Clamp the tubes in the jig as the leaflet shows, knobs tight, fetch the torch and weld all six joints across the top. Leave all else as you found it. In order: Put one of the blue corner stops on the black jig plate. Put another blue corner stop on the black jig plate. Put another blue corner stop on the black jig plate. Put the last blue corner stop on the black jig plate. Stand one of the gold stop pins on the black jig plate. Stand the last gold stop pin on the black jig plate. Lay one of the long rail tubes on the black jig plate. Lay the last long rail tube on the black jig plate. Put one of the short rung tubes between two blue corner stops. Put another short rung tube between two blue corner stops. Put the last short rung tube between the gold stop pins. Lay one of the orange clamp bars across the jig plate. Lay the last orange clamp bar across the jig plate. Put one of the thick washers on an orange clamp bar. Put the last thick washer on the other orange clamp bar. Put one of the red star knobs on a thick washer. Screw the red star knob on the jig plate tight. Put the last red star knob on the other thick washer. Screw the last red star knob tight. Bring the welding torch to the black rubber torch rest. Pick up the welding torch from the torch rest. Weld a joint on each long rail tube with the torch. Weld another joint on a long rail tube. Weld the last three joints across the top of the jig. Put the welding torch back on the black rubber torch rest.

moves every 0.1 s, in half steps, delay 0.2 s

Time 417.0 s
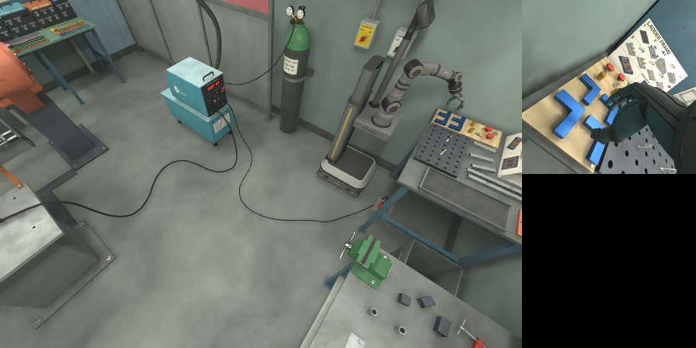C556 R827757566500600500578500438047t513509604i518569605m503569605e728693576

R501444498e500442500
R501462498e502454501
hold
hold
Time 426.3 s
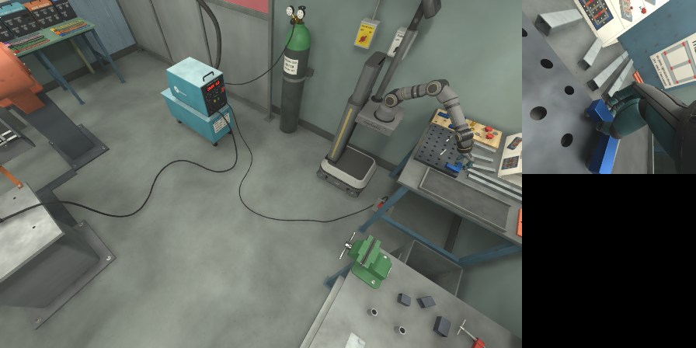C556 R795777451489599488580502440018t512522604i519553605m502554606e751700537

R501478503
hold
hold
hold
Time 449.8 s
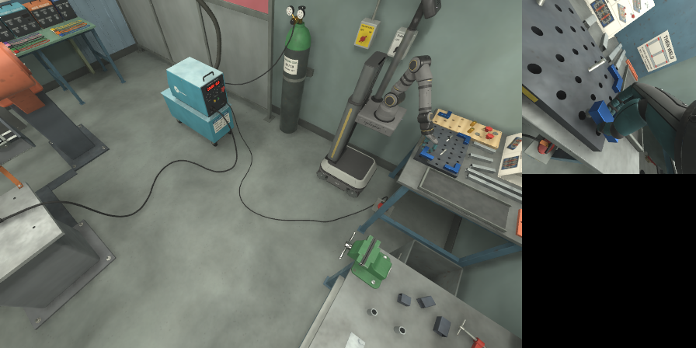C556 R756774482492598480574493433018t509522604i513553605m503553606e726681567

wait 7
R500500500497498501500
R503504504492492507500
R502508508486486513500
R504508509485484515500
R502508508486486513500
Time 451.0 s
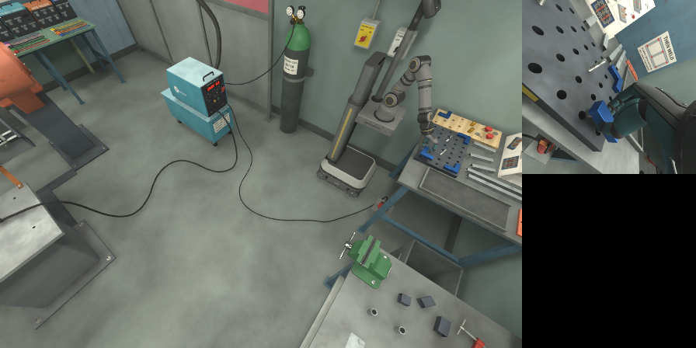C556 R756774482491597479574492434018t509522604i513553605m503553606e726681567

R503506504491490509500t506531486i503478490
R502506501
R500506500
R500506500t506532487i499481492m500488494
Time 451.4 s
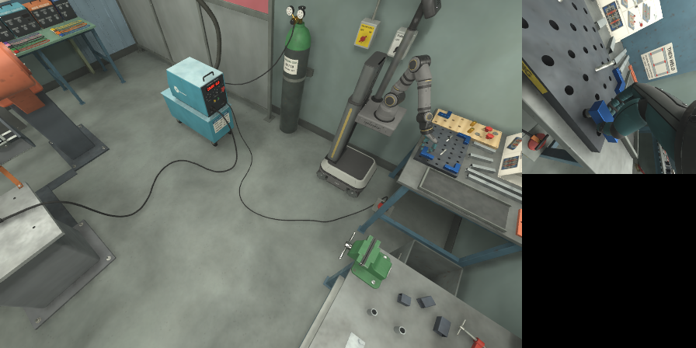C556 R756775483486595471580493440018t510522604i516553605m503553606e726681567

R500508500t506532487i498483493
R500510500
R500514500
R501500498
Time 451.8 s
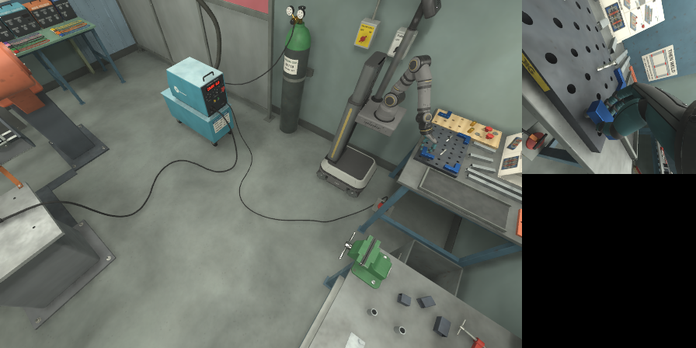C556 R756776483486594470580493441018t510521604i521551605m503553606e726681567

R501498498
Rt508532487
hold
hold
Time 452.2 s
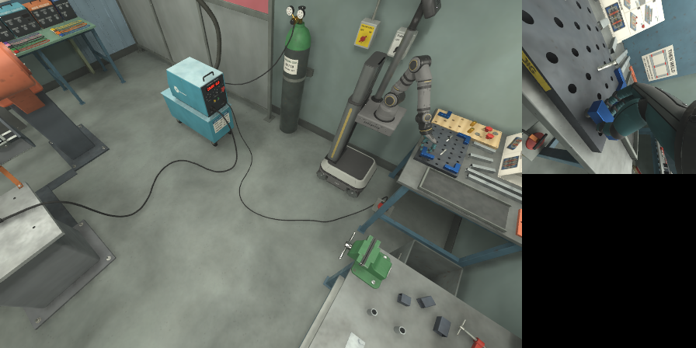C556 R756776483486594470580493441018t510521604i520552605m502553605e726681567

hold
R502498501
R502490501
R502484501
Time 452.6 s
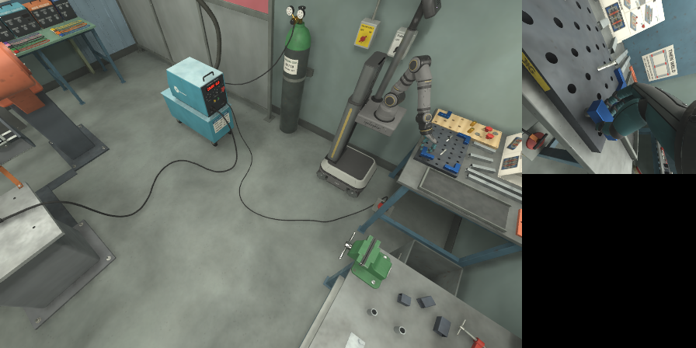C556 R756776483486594470580493441018t511521604i520552605m502553605e727681567

R501484498
hold
Rt506532486i496481492m501489495
hold
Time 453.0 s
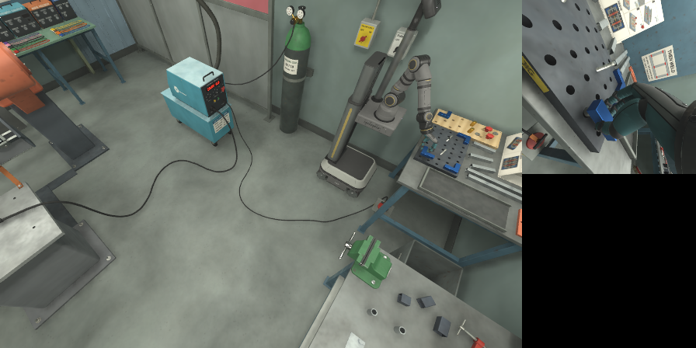C556 R756775483486594470580493441019t512521604i521552605m502553605e726681568

hold
Ri499479491m501490496
R499502497501498503500
R497504494501498507500t501531487i502478490
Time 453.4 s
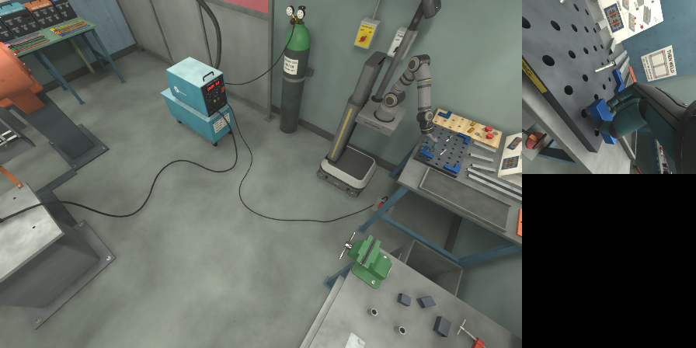C556 R756774483486594470580493441018t516522604i516554606m502552605e726681568

R497506494t499531487i504477490m502493497
R498506495502498505500
R501506498t497531487
R501506498
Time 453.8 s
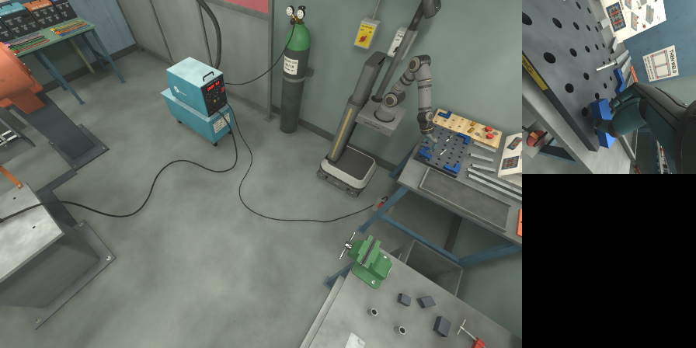C556 R756775482484594471581496442017t518522604i515554605m503551605e726681567

R500508500t498531487i500478490m500491496
R500508500
R500512500
R500512500i503477490
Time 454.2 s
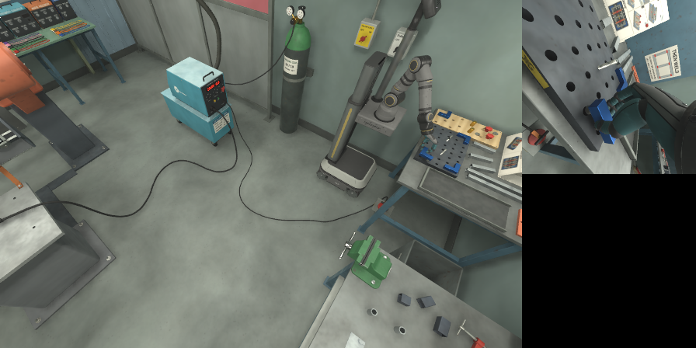C556 R756776482483594471581497442018t513522604i515553605m503552606e727681566

R501516498
R501498498
hold
hold
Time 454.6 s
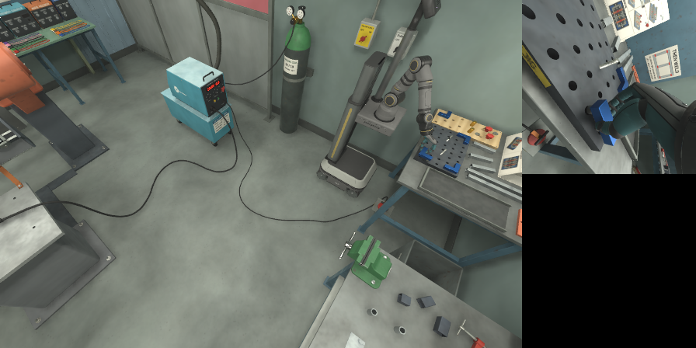C556 R755777482484594470581496442018t513521604i515553605m503551605e727681566

hold
hold
hold
R502490501
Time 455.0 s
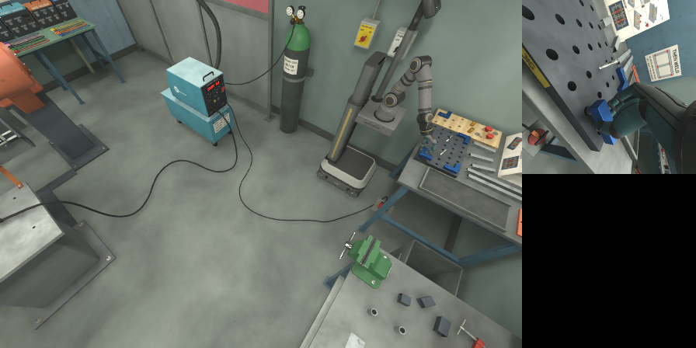C556 R756777482484594471581496442018t513521604i516553605m503552605e727681566

R500482500t500531487i501478491
R501480498
hold
Rt504531487i499480491m501488495
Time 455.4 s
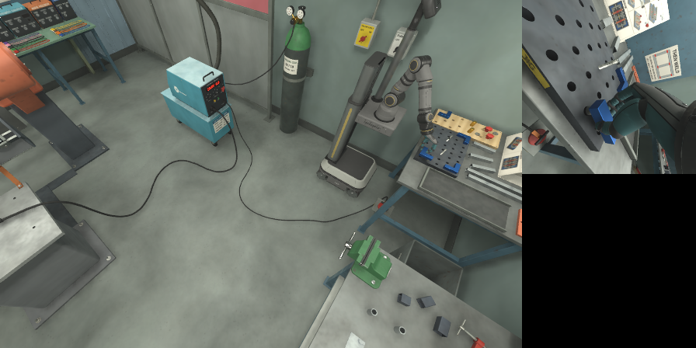C556 R756775483483594471581497442018t511522604i517553605m503553606e726681567

hold
R500498500
Rt508530488m500487494
hold
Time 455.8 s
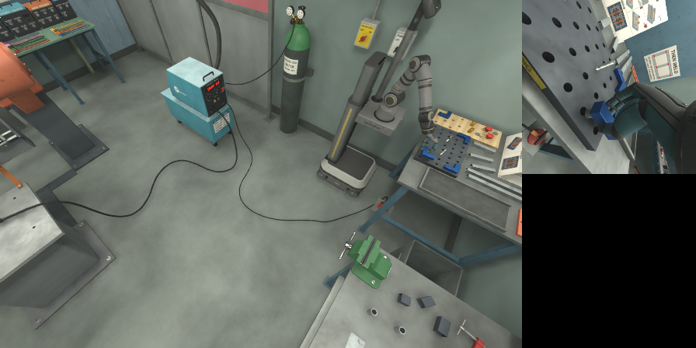C556 R756774482483594471581497442018t507522604i516552605m504554606e726681568

hold
hold
hold
hold
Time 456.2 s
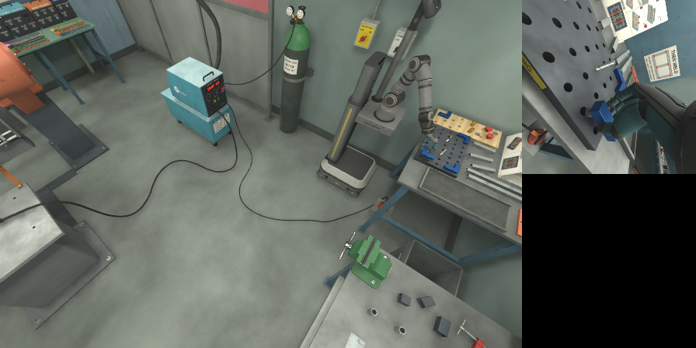C556 R756774482483594471581497442018t509522604i516553605m503554606e726681568

Rt507531487i501479490m501488495
hold
hold
Ri504477490m501490496
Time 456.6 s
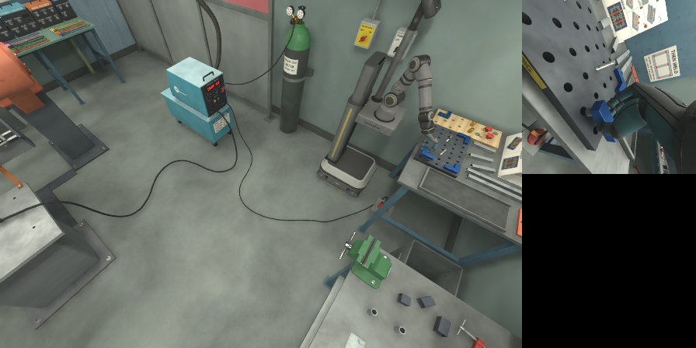C556 R756774482483594471581497442018t510522604i515553605m503553606e726681568

hold
Rt501532487i503477490m501492497
hold
Rt500532487i501479491m501491496
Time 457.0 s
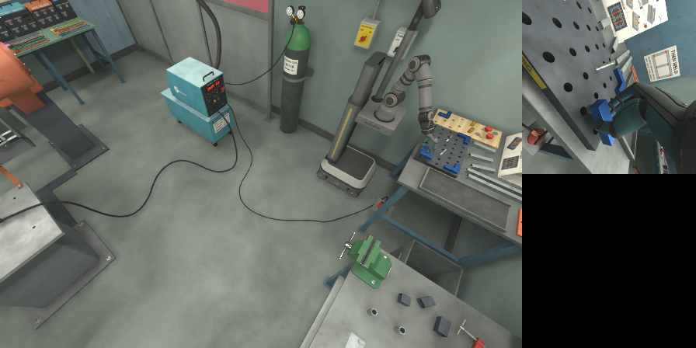C556 R756774482483594471581497442018t514521604i515553605m503551605e726681568

Ri499481492
Rt503531487m500489495
hold
Rt506531487i496484493m500487494
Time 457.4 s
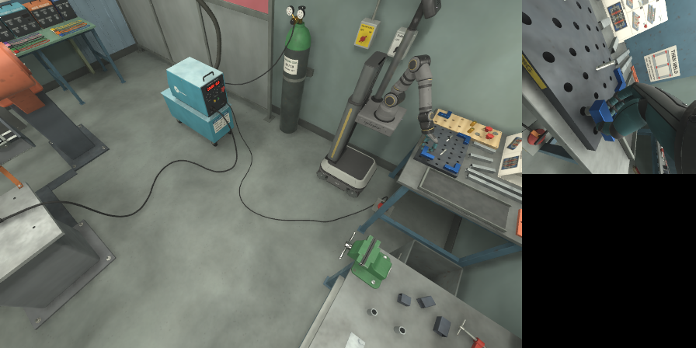C556 R756774482483594471581497442018t510522604i520552605m503554606e726681568

hold
hold
hold
Rt507531487i497482492
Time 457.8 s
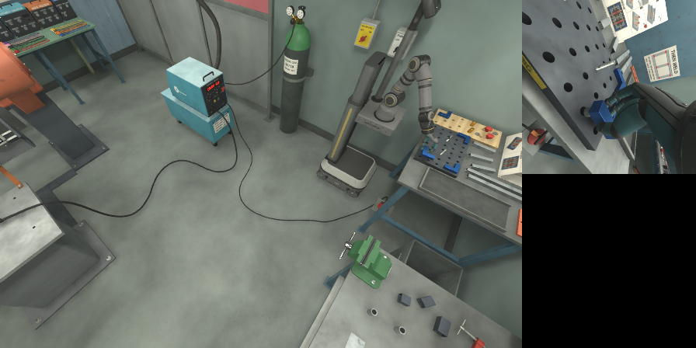C556 R756774482483594471581497442018t510522604i520552605m502554606e726681568

hold
hold
Ri499480492m502489495
hold
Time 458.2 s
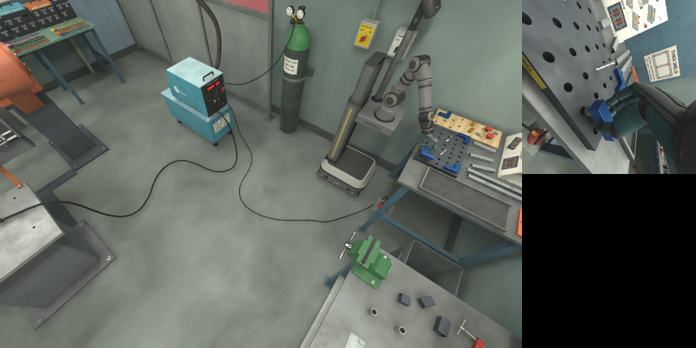C556 R756774482483594471581497442018t513522604i518553605m502553606e726681568

hold
R503502499495498502500
R504506500486494508500t503532487i496482493
R504510502483494511500
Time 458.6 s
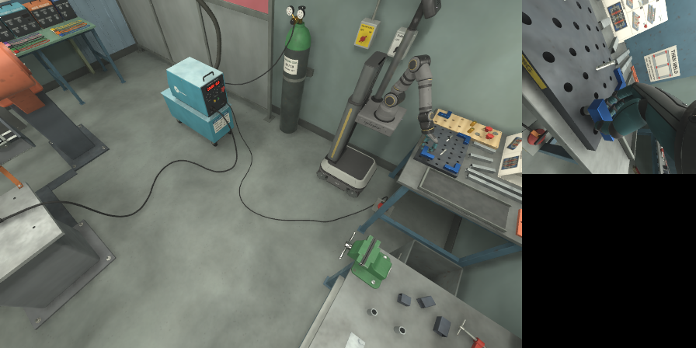C556 R756774482483594471581497442018t514521604i521552605m503553606e726681568

R501510503
R499508502492498507500
R499506502t504531487i495481492m500488495
R500506500
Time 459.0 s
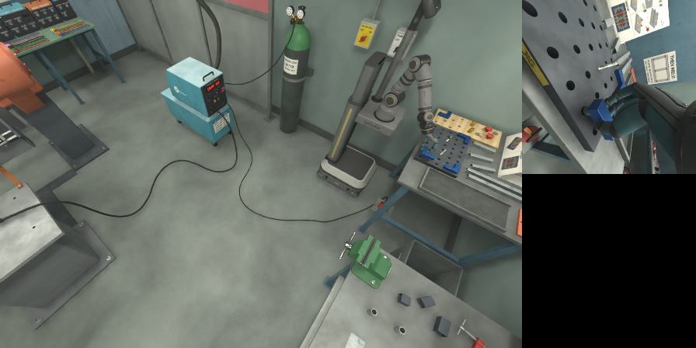C556 R756775482480591464583496444018t513522604i522552606m503553606e726681568

R500508500
R501510498i499479491
R501512498
R501514498
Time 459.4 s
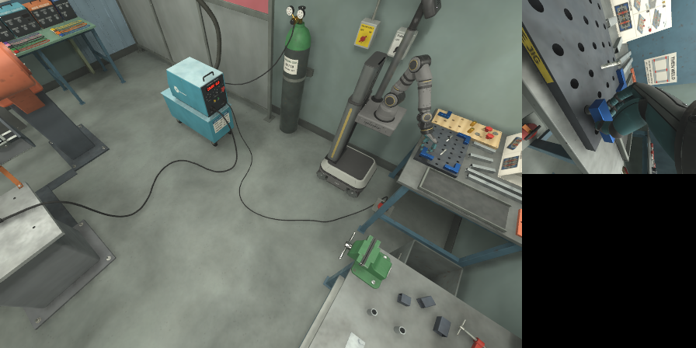C556 R756776483479590463583496445018t513522604i517553606m502552606e727681568

R501516498
R501514498
R501514498
R501510498
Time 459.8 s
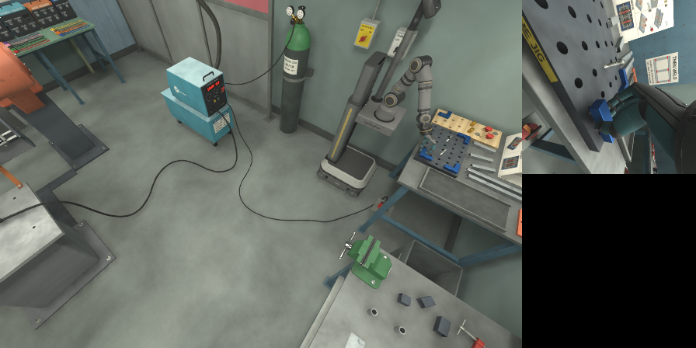C556 R756779483479590463583497445018t513522604i516553605m502552606e728681566

hold
hold
hold
hold
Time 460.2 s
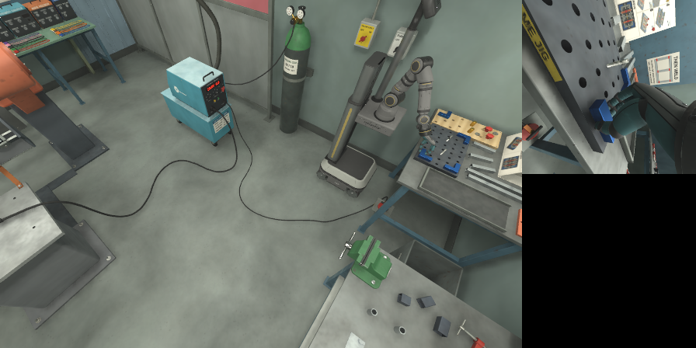C556 R756780483479590463583496445018t513522604i516553605m502552606e729681565

Rt501520494i501486495m501493497
Rt500503499i500498499m500499499
R501500498t500499500i500501500m500501500
Rt500499500i499502500m500502500
R500498500t500499500i499502500m500502500
R502494501t500498500i499502500m500503500
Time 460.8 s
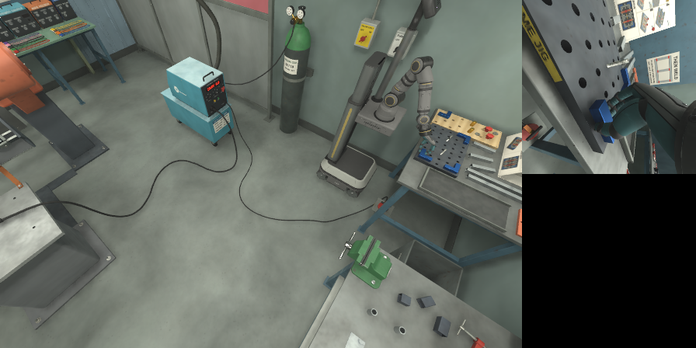C556 R756780483479590463583496445023t513519604i516555606m502554606e729681565

R505478507t500494500i500507500m500508500
R511460517503498499500t500490500i501512500m501513500
R525456534504490500500i502512500m501513500
R538460548506480501500
R555472566510470503500
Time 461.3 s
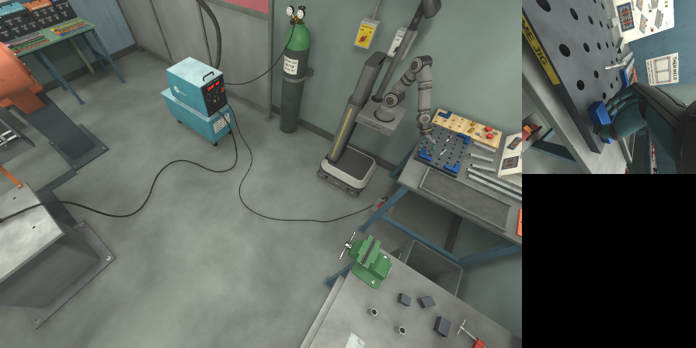C556 R757777484480591463584496445039t512512605i516564606m502564606e725680569

R573482588513458505500
R588492610518448505500
R598498622519440506500
R603500629522438505500
